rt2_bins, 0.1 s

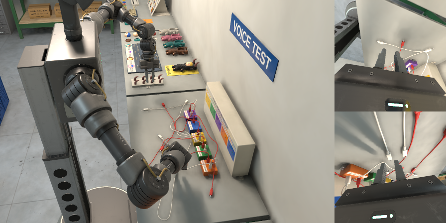R 412 -217 47, 18 47 -87, -93 36 0, 24. L 391 390 152, -2 -34 -94, 100 4 -3, 24. Base. Camera 180 -1137 1086, 16 78 -60, 98 -20 0

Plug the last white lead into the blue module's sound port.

0 128 128 128 128 128 128 200 128 128 128 128 128 128 200 128 128 128
